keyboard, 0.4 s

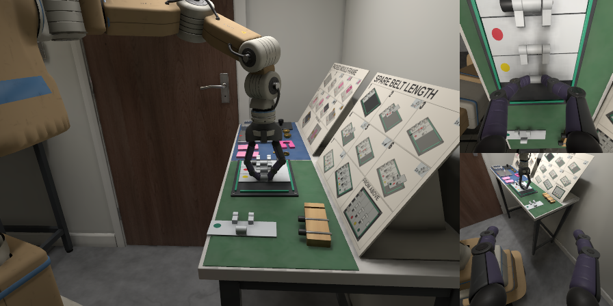R -253 105 191, 60 46 66, 75 -4 -66, 126, tips 0 -74 146, 0 74 147. L 74 323 696, 0 100 0, 100 0 -10, 14, tips 0 15 145, 0 -16 146. Camera 347, -2 34 94, 100 6 0

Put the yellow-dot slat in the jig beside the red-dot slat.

L> r1 z5 thumb 0 26 13 index 0 -38 20
